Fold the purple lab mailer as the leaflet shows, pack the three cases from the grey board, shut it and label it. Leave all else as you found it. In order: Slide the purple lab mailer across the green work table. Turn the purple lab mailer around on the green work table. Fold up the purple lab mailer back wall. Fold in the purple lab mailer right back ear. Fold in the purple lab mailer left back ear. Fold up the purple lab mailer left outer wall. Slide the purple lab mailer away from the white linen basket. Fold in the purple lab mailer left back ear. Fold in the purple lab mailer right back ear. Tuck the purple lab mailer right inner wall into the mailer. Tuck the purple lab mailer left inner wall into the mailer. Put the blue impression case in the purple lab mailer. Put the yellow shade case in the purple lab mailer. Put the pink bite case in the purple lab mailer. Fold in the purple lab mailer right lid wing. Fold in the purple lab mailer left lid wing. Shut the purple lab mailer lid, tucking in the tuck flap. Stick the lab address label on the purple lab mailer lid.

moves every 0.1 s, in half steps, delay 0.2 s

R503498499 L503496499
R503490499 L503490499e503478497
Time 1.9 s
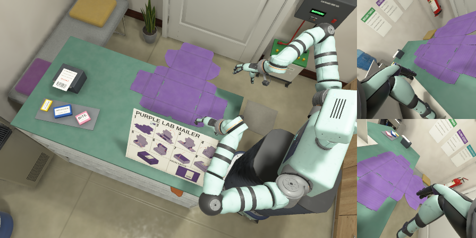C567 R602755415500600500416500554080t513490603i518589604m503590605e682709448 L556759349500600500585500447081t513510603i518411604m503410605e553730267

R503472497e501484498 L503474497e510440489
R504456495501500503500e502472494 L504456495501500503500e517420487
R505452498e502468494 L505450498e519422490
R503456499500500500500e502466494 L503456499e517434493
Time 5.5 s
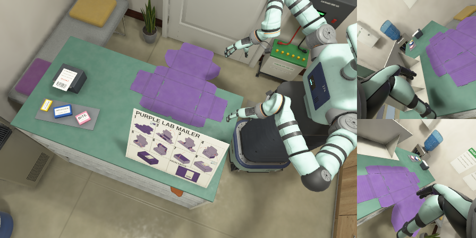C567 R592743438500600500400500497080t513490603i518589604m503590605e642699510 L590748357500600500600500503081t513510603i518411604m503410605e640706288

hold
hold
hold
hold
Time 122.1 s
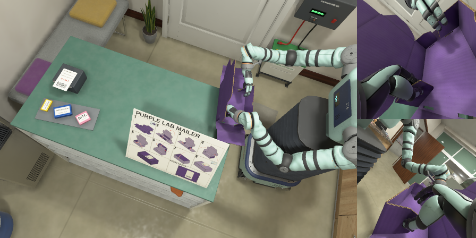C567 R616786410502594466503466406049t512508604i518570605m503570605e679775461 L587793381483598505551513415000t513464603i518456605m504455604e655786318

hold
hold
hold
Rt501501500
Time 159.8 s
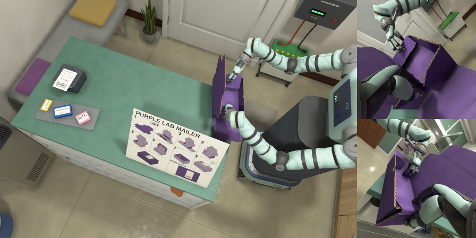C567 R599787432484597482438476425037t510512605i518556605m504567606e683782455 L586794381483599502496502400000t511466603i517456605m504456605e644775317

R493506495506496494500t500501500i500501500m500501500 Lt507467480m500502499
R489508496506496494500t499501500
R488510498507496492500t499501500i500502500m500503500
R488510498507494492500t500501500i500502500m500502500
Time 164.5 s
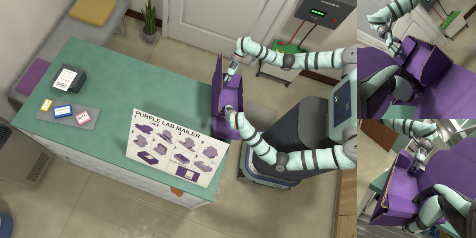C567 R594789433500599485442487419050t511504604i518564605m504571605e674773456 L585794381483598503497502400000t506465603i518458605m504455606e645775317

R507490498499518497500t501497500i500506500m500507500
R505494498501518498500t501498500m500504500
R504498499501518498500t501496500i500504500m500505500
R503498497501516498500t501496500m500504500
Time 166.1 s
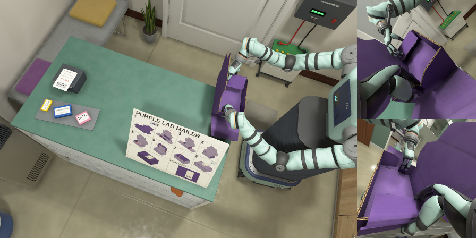C567 R596788432501599483425490435064t510499604i518572606m504580605e677777456 L585794381483598502497502400000t505465602i518458604m504454606e645775317

Rt502504501i500503500 L503512499
R499500496500502500500 L503512499
R498500495503504499500t503508501i500499500m500499500
R496502494503506497500t503511501i500497500m500498500
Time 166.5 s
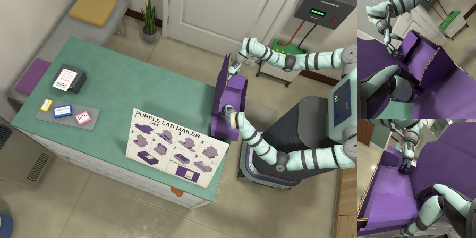C567 R596788432501599483425490435068t510497604i518576606m504581605e677777456 L586794381483598503497502400000t504465602i518458604m504454606e645775317

R496502494501508496500t503513501i500496500m500497500
R496502492501506496500t503512501
R495502492503506497500t504510501i500500501m499499500
Rt504508501i500502500
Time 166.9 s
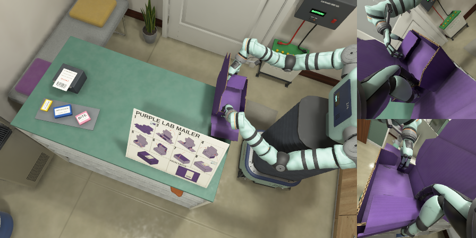C567 R596788432503599485422493438066t508497604i518573606m505580605e677776455 L586795381482598503497502400000t504465602i518459604m504454606e645775317

Rt505506502i500503500m499500501
Ri500503499 Lt509468481i498526482
Rt505505502
Rt505510502i500499500m499499500
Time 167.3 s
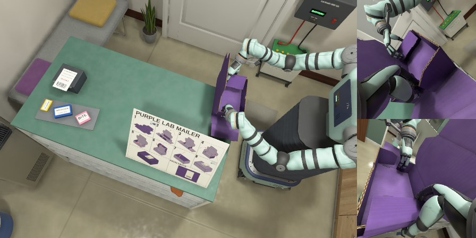C567 R595788431503599486421494439070t508495603i518575606m505580605e677776455 L586795381482598503497502400000t504465602i517459604m504454606e645775317

R498500493t505515502i500496501m499498500
R497500490t505520502i500493501m499496500
R497500486
R497500486t506516502i500498500
R497500486t506513502i500501500m499498500
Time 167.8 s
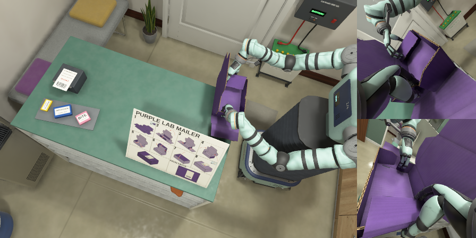C567 R595788431503599486421494439066t507497603i518572606m504580605e676776455 L586795381482598503497502400000t504465602i517458604m504454606e645775317

Rt506510502i500504500
Rt506508502i500505500m500499500
hold
R497500490t506510502i500501499
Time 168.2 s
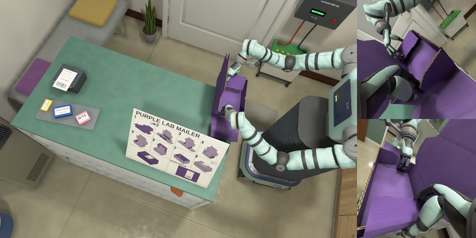C567 R595788430503599486421494439067t507496603i518572606m504580605e676776455 L586795381482598503498502400000t504465602i517458604m504455606e645775317

Rt506514502i500497500m500498500
Rt506518502i500495500m500497500
Rt506516502i500497500 L501508498
Rt506513502i500501500m499498500 L501504498t510467480i498527482m500502500
Rt506510502i500503500m499499500 L502502501
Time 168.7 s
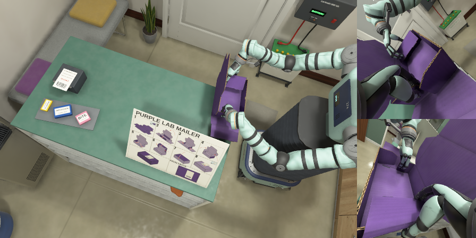C567 R595788430503599486421494439066t507496603i518571606m504580605e676776455 L586795381482598502498502400000t504465602i517458604m504455606e645775316

Rt506508502i500504500m499500501 L502500501
Rt506507502i500504500 L504498501
Rt506506501m499500500 L504496501
Rt505509502i500500499
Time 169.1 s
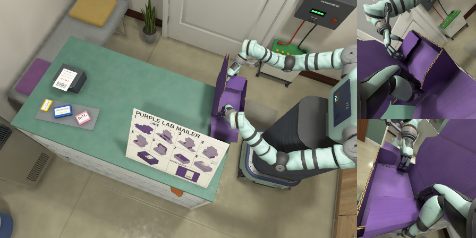C567 R595788430503599486421494439069t507496603i518575606m504580605e676776455 L585794381483598502498502400000t505466603i517458605m504454607e645775316

Rt505514502i500496500m499498500
Rt505517502i500494500m499496500
Rt505515501i500497500
Rt505511501i500501500m499497500
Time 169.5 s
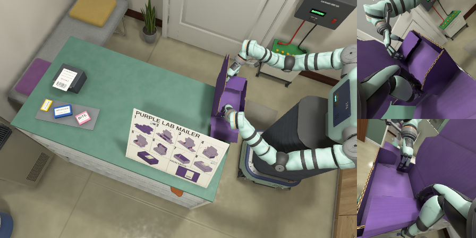C567 R595788430503599486421494439068t508497604i518574606m504581605e676776454 L585794381483598502498502400000t505466603i517458605m504455607e645775316

Rt505508501i500503500m499498500
Rt504505501i500505500m499499500
R502496501t504504501
R502496507t504503501
R503494510t504503501i500502500m500499500 L504496501499502497500
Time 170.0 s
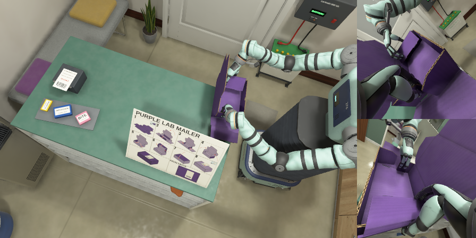C567 R595788430503599486421494439067t508498604i518575606m504581605e676776455 L585794381483598502498502400000t506466603i517457605m504455607e645775316

R505494510t504504501
Rt503507501i500499500 L501494503498502495500
R502496501t503510501i500497500m500498500 L499492502497502490500
Rt503511501i500496500m499497500 L499492502497502490500
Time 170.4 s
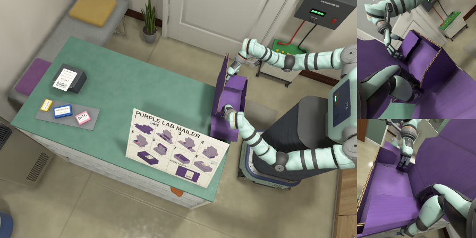C567 R595788432503599486421494439069t510497604i518577606m504581605e677776456 L585794381485599502498502400000t505465602i517459604m504454607e644774317

Rt503509501i500498500m499498500 L499492502498502493500
Rt502506501i500501500 L501492503499502496500
Rt502505501m500499500 L502494501499502497500
Rt502504501i500503500
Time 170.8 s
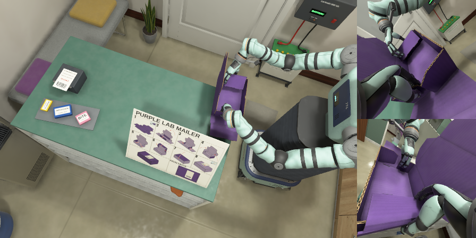C567 R595788432503599486421494439066t510499604i518574606m504581605e677776456 L584793381492600501498500400000t505465602i517459604m504454607e641771318

Rt502503501m500500501
hold
hold
Rt503508501i500498500m500498500 L506500500502502505500
R501498496t503513501i500495500m500497500 L508502501503502510500
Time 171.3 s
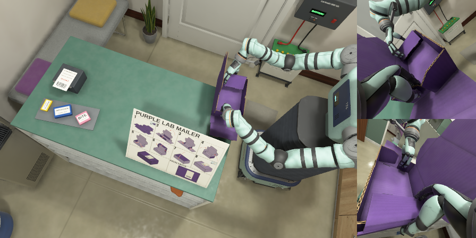C567 R595788432503599486421494439069t510498604i518577606m504581606e677776456 L584793381492600500498500400000t505465602i517459604m504454607e641771318

R502498494t503516501i500493500m500495500 L509502499502502511500
R501498492t502514501i500495500m500496500 L510502495502502511500
R503500486t502509501i499500500m500498500 L511500487
R504498478t503506501i500504500 L509500480
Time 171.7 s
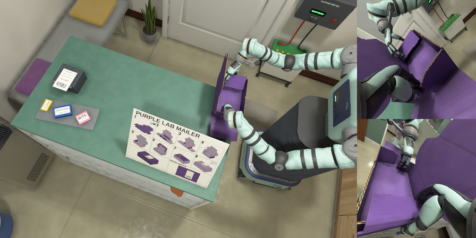C567 R595788431503599486421494439062t510501604i518571606m504580605e677776456 L585794381484599502498502400000t505465602i517459604m504454607e644775316

R506498472t503504501i500505500m499499500 L509498476
R506498472t503503501m499500500 L509498476t507474487i498521487m500502499
R506498472t503503501i500503500 L507498479t502490497i499508497m500501500
R507498475 L507496486t500501500i500499500m500499500
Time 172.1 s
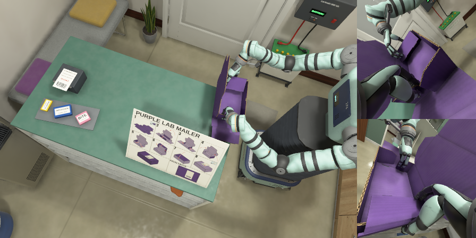C567 R596788427503599486421494439065t509499604i517574606m504580605e677777454 L587794376483599502498502400000t505465602i517459604m504454607e646776312

R505498485t503507501i500499500m500499500 L505496493t500501500i500499500m500498500
Rt503511501i500495500m500497500 L503496497t500499499i500501499m500499500
Rt503515500i500493500m500495500 Lt500499499i500501499m500499500
Rt503512500m499495500 Lt500502500i500497500m500496500
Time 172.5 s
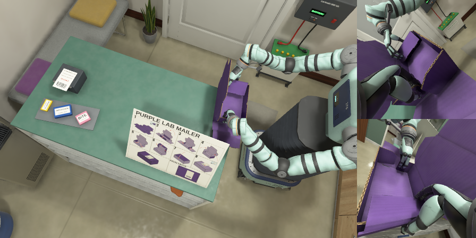C567 R597788423503599486421494439064t510501605i517575606m504582605e677778453 L587794373483599503497502400002t504469603i517456605m504453607e646777310

Rt502509500i500498500m499494500 Lt504505500i500492500m500493499
Rt502505500i500501500m499495500 Lt507506501i501490500m500495499
Rm499493500 Lt507504501i500494500
R502498501500500500500t501501500 L502496501t506504501i500496500m500498499
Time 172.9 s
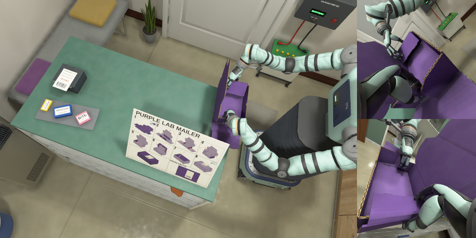C567 R597788423503599486421494439055t512508605i517570606m504581605e677778453 L587794373483599502497502400009t506472603i517452605m504449606e646777310

Rt501501500m499494500 L503492499t505504501i500498501
Rt501500500i500501499m499495500 L501490496t505506501i500496501m499497500
L501490498t503507501m499497500
Rt501500500 L503488499t502506500i500497500m500497500
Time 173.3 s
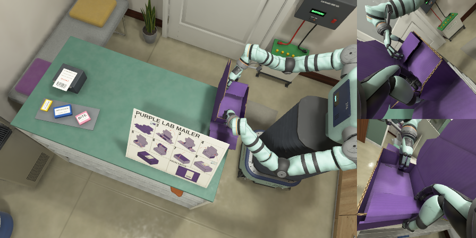C567 R597788423503599486421493439057t511506605i517571606m504580605e677778453 L587793373483599502497502400018t513476604i517446605m504446605e646776310

Ri500501500 L503482499500502500500t501507500i500496500m500495500
L500470500498508499500t500504500i500498500m500498500
Ri500501500 L500444511497516497500t499504500i500495500m500495500e468460518
Rt501501500 L503424520496522492500t498500500i500497500m500497500e459444526
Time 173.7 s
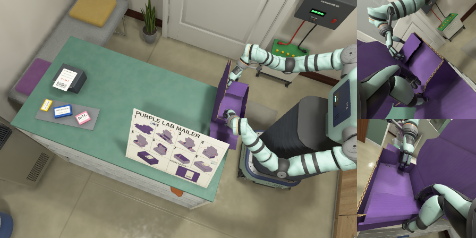C567 R597788423503599486421494439058t511505605i517572605m504579605e677778453 L587790373484599502495502400029t515484605i518442606m504442605e644774309

Rm500497500 L503446514498516495500t498500500i500495500m500495500
Rt501501500 Lm500497500
R503498499
L504498506t499501500i500498500m500498500
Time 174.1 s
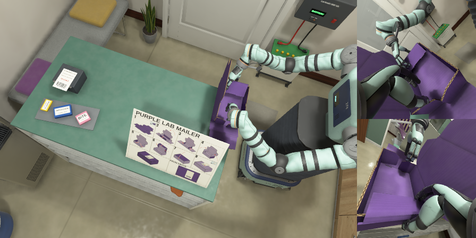C567 R597788423503599486421493439058t512505604i518573605m504579605e677778453 L587779376487599502483500401035t513485605i518438606m503437606e638766312

L513500541501502496500t500506500i500493500m500493500
Rt501501500 L521508571500504494500t500501500i500498500m500498500
L519540566t500506500i500494500m500494500
L512572545502500501500t500509500i500492500m500492500
